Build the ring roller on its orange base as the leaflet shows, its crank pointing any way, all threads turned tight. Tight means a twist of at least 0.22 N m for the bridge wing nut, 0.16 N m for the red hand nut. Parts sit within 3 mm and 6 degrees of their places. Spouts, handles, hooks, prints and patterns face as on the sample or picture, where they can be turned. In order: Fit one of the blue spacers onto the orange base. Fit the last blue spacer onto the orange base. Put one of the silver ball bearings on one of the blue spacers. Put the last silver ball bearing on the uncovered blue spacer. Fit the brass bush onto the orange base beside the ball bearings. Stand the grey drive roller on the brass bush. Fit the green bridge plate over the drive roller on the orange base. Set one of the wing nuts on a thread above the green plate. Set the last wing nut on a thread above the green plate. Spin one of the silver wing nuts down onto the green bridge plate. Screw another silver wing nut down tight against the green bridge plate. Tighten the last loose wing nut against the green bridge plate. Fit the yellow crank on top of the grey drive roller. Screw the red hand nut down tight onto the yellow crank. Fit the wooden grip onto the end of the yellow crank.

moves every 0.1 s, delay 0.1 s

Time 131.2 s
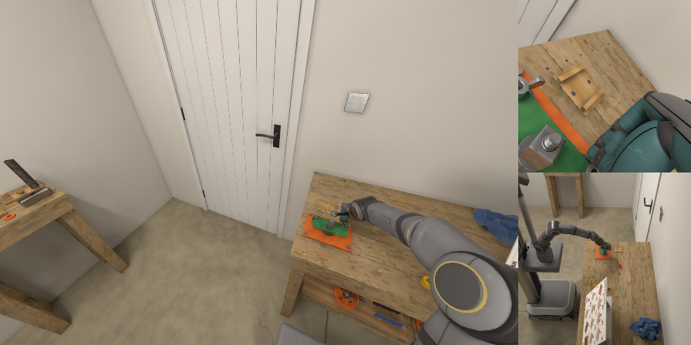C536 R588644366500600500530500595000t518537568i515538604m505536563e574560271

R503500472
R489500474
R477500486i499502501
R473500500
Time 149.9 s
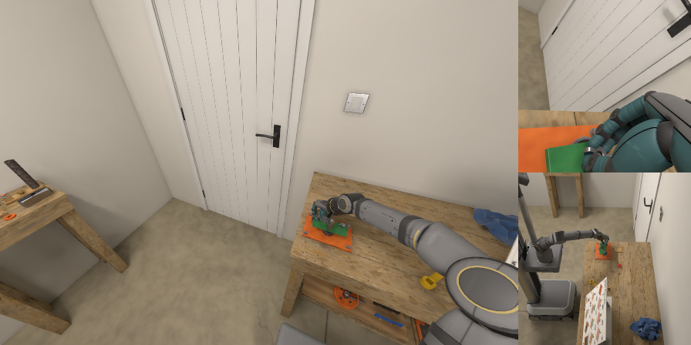C536 R563646371500600500470500596007t514529603i519545603m506552605e587570275

R501500502500530500500t501519492i499494498m499488495
R501500502500532500500i499495498
R502500502500532500500
R502500502500532500500t505519493i500497499m499489495
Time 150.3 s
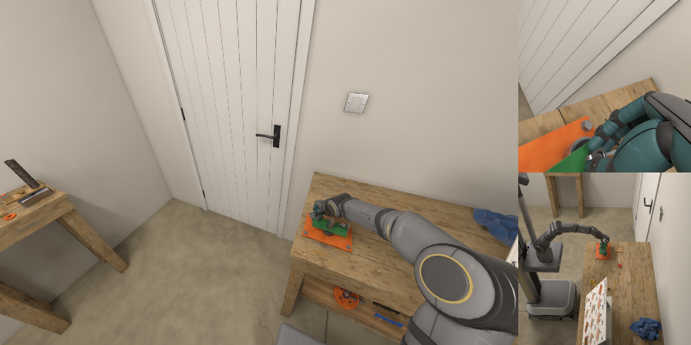C536 R563646371500600500507500600007t510528603i519544603m505552605e572562276

R503500502500532500500t506517494i500499500m499490496e470498507
R503499502500532500500t507517494m499491496
R504499502500532499500t508517495
R504499502500532499500t509516495
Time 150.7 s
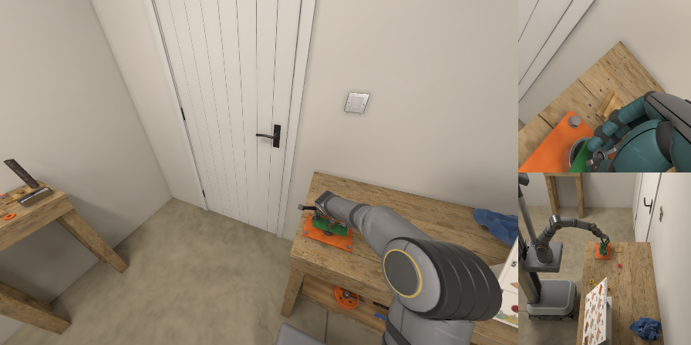C536 R563645372499600500545500589008t507528603i519543603m506553605e560560278

R504499502500532499500t510518494m499489496
R504499501500529500500
R504500500500522500500t511517494
R503500500500515500500t513517495
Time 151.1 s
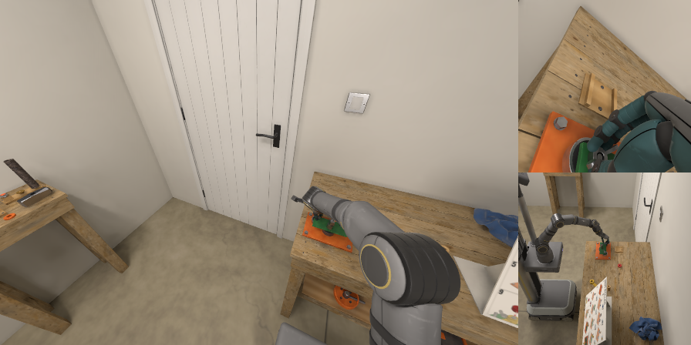C536 R563645372500600500574500567008t506527603i519543603m506553605e554562282

R504500500500512500500
R504500500500512500500t515516495
R503500500499512500500i500501501
R501500500500500500500t514516496m498490496
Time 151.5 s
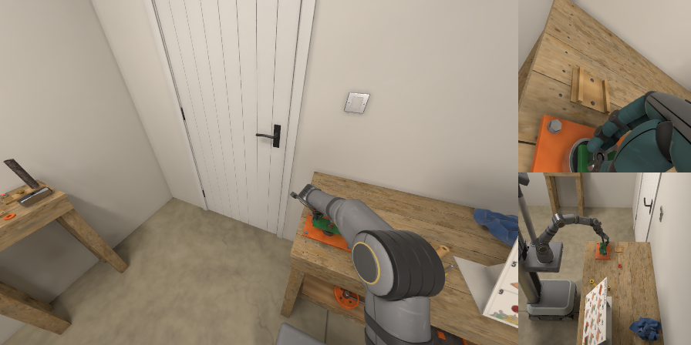C536 R563645372500600501583500556008t505527604i519542603m507553606e552564284

hold
Rm498489496
R502500500i500499500
hold
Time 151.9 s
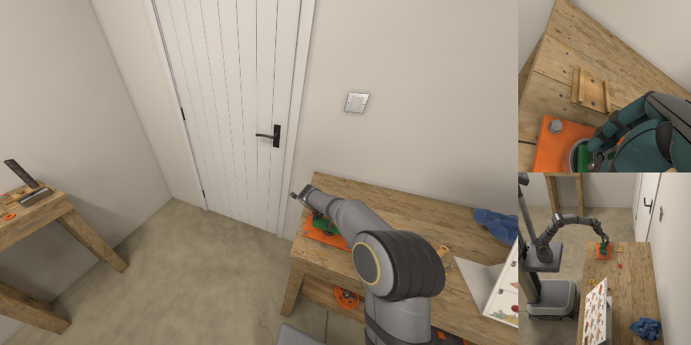C536 R563645372500600501581499558008t505527604i519542604m506552606e552564284

Rt511515496m499490496
R502500500499495500500t506507499m499495499
R503500500498488500500t500499500i500501500m500501500
R503500500498483500500i500502500
R503499500499482500500t500499500i500503500m500503500
R503491499499486500500t500499499i500504500m500503500
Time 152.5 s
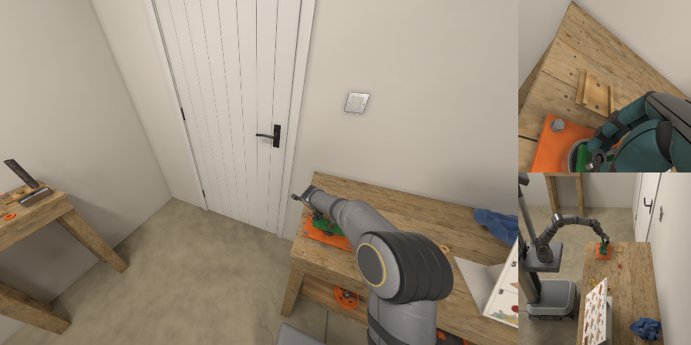C536 R563645372500600500574500567011t505524604i519543604m506553606e553563283

R504481498500491500500t500501499i500501500m500501500
R512470495500492500500t501496500i500509501m500505500
R521464491500488501500t504496500i501511501m500504499
R532470485499482501500t505497500i501510501
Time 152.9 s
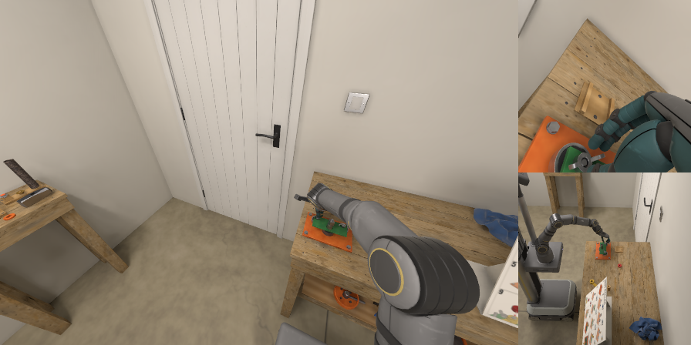C536 R565639372500600500563500577016t506523604i519547604m506556606e555560278

R540481482499477501500t505499501m499500500
R541498482500477500500
R537511484501479500500t502500500i500501500
R528517487500483500500
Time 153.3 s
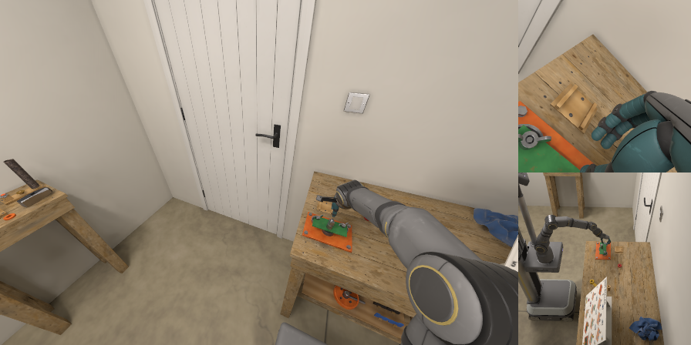C536 R578631366499600499542501591025t511520605i520557605m505558606e562555269

R520516491500488500500
R512510495500493500500
hold
hold
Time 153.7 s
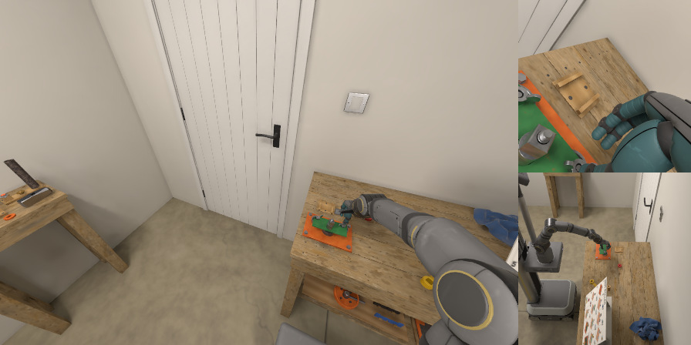C536 R586637362500600500526500597025t512520604i520557605m505558606e568556267

hold
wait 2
R501501500
hold
hold
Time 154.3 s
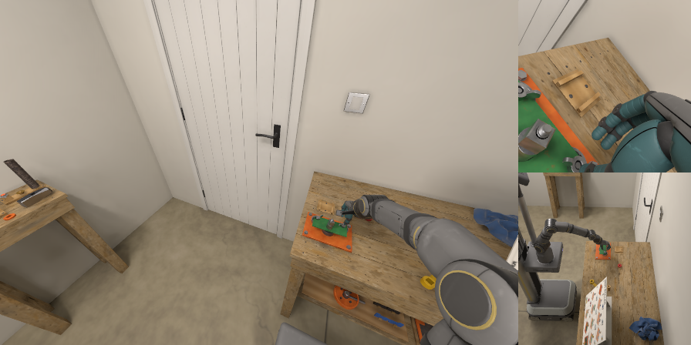C536 R586637362500600500525501597025t512520604i520557605m505558606e569556267

hold
R500504499
R500509498500501500500
R500515498
R500517499500501500500t500502500i500499500m500496499
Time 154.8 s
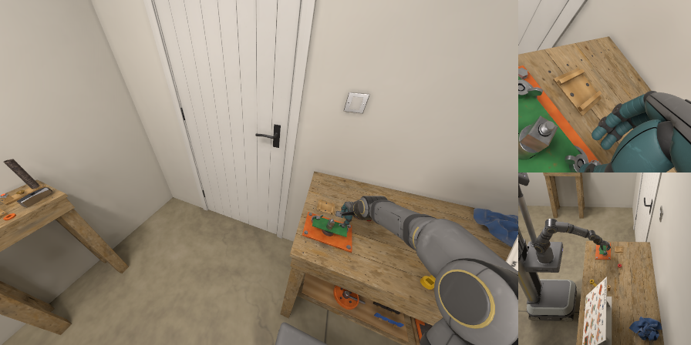C536 R586639362500600499526501597025t512520604i520557605m505558606e569557268

R500516500t500508500i500493500m500494499
R500512500t500509500i500491500
Rt500504500i500496500m500496500
Rt500498500i500497500m500496500
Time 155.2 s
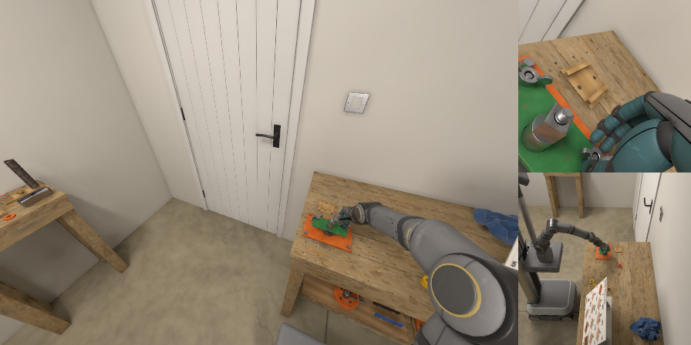C536 R586645362500600499527501596015t512526604i520552605m505553605e569558270

Rt501508498i499497499m500497499
Rt502519493i499493497m500493496
Rt502516495i499495498m500494497
R501500501500502500500t501513496i500497499
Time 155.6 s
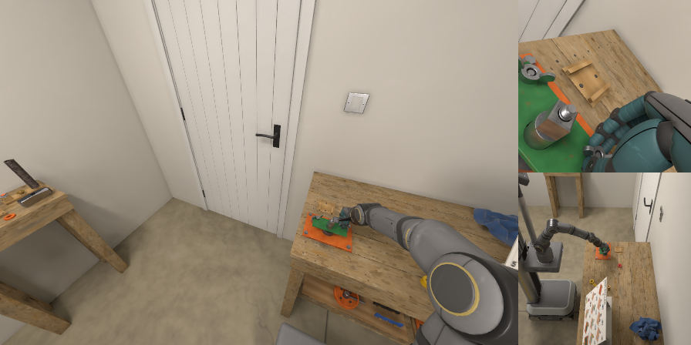C536 R586645362500600499526501596009t513528604i519547604m505552605e569558270

R501501501500511500500t500514495i499497499m500492497
R501501501500522500500t500517493i499495498m499491496
R501500502500529500500t500520492i499494498m499490496
R502500502500531499500t501521491i499494497m499489495
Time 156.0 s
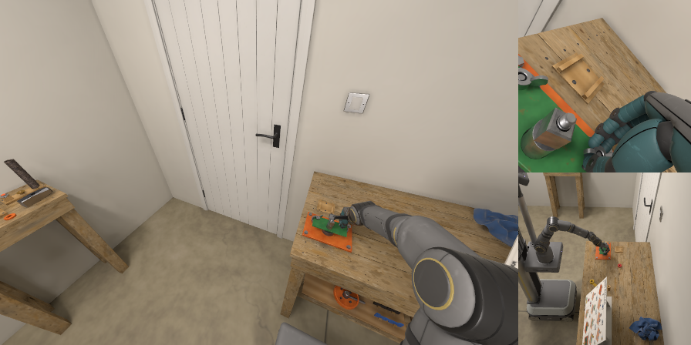C536 R586645362499600499542501591008t513529604i519546604m505552604e565557272

R503500502500532499500t503522490m500488494e479504512
R503500502500532499500i499496498
R504500501500532499500t506522491i499497499
R504500501500532499500
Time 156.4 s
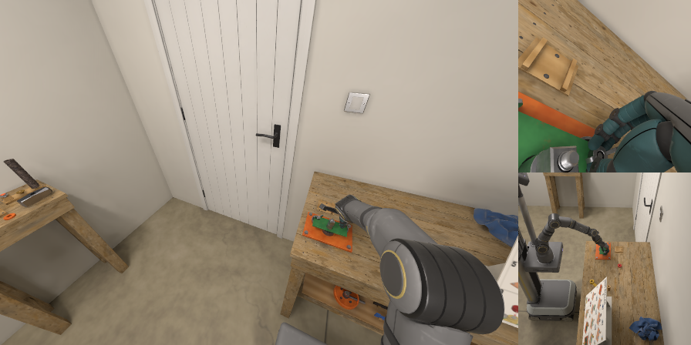C536 R586645362500600499574501568007t508529603i519544603m506553604e556558276

R504500501500532500500
R504500500500533500500t510521492i500499500m498488495
R505499500500533500500t511522492i500498500m498487495
R505500499500533499500t512520493i500499500m498489496
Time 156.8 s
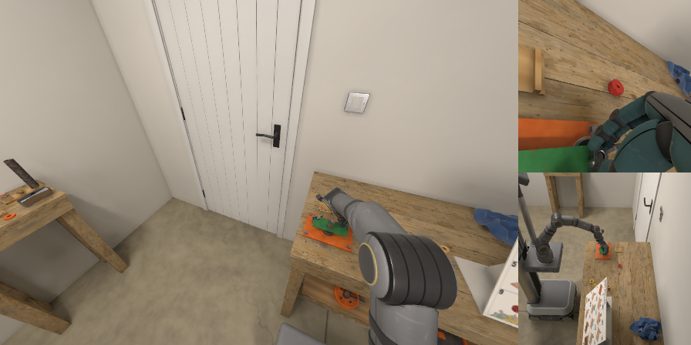C536 R586645363500600500594501534007t506528603i519544603m506553605e552562282

R505500499500532500500m498488496
R504500498500531500500t514519493
R504500498500525500500t515519494i500500501
R503500498499519500500t516518495i500501501
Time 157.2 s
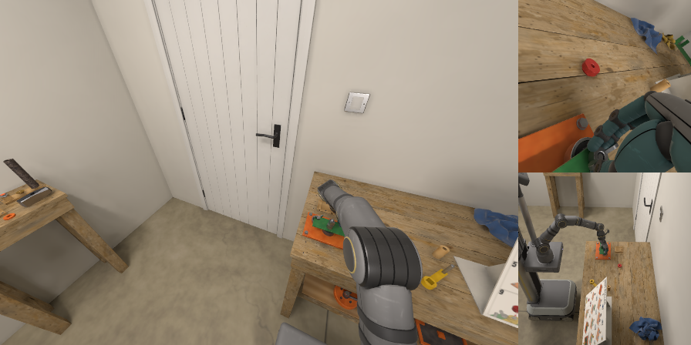C536 R587645363500600500600500497007t505528603i519543603m507553605e550567288

R503500498499515500500t516517495
R503501497499513500500t515516495
R501500499500498500500t515515496m498489496
hold
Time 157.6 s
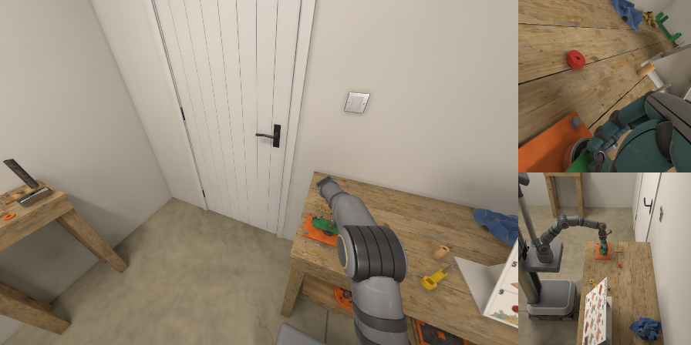C536 R587645363501600500598499481008t504528603i519543604m507553605e550571292

hold
hold
hold
R502499499500494501500t511512497m498491497
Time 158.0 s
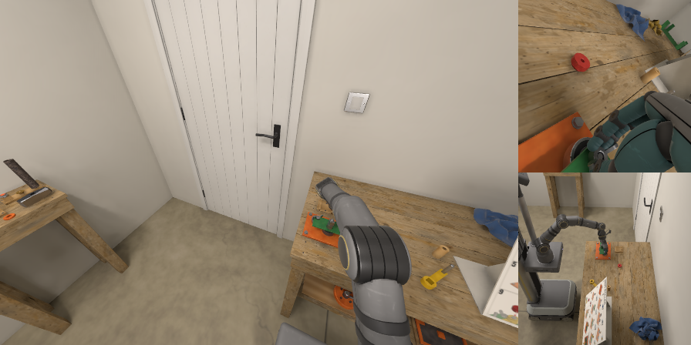C536 R587645363501600500599499488008t505528604i519544604m507553606e550570291

R502499499500486501500t504504499m499497499
R502499499500482501500t500499500m500501500
R502497499500484501500i500502500m501502500
R504486497500490500500t499499500i500503500m501503500
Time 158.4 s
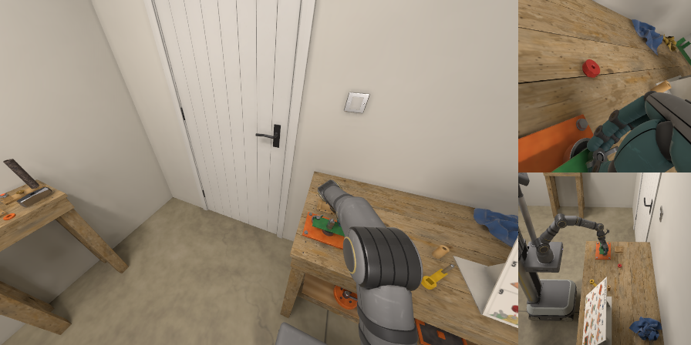C536 R587645363500600500600500505010t506526604i519544604m506553606e550567288

R508476494500494500500t499501500i500501500m500501500
R520477481500496500500t500498500i500504501m500503500
R532487469500495500500t504493500i501512501m499507500
R542498459500494500500t506487500i501518501m499512499
